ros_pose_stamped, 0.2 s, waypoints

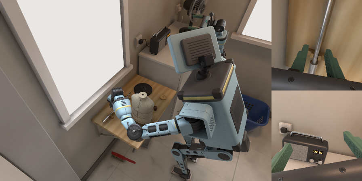R 393 -493 1244, 100 5 -7, 8 -92 39, 110. L 654 261 795, 26 0 -97, -97 3 -26, 35. Base. Camera 65 885 1865, 36 -59 -72, -85 -52 0
right_pose: {position: {x: 0.3926, y: -0.4925, z: 1.2439}, orientation: {x: 0.712, y: 0.165, z: 0.672, w: 0.118}}
right_gripper: {position: 0.1100}
left_pose: {position: {x: 0.6536, y: 0.2606, z: 0.7954}, orientation: {x: -0.691, y: 0.711, z: -0.092, w: 0.093}}
left_gripper: {position: 0.0353}
base: {forward: 0.0000, left: 0.0000, turn_left: 0.000}

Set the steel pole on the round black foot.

right_pose: {position: {x: 0.3926, y: -0.4926, z: 1.2439}, orientation: {x: 0.712, y: 0.165, z: 0.672, w: 0.118}}
left_pose: {position: {x: 0.6608, y: 0.2603, z: 0.7514}, orientation: {x: -0.691, y: 0.711, z: -0.092, w: 0.092}}
base: {forward: 0.0002, left: -0.0005, turn_left: 0.000}
